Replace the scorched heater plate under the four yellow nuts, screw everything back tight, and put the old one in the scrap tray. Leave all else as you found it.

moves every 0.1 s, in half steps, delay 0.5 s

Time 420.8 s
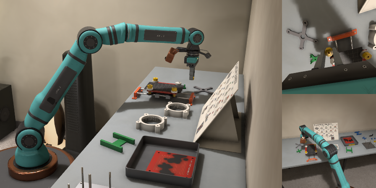C521 R566646700501600500473500404024

hold
hold
R499496499
hold
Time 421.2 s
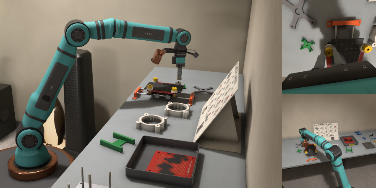C521 R552648703500600500493500400024

hold
hold
R499498499
R499502499
R497506500
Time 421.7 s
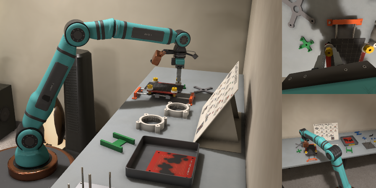C521 R552649704500600500494500400024

R497508500
R497508500
R499508499
hold
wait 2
